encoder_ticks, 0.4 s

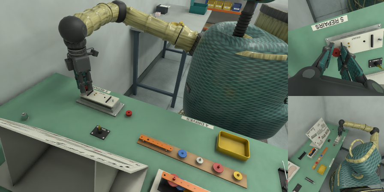R joints 105 26 92 102 104 95 -132, 680 46 896, 0 0 -100, -48 88 0, 22. Torso joints 407. Camera 514 632 1329, -11 -76 -64, -99 10 6
3238,2339,3090,3209,3236,3124,552,22,407

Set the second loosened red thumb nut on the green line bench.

3244,2337,3092,3204,3242,3129,551,0,407
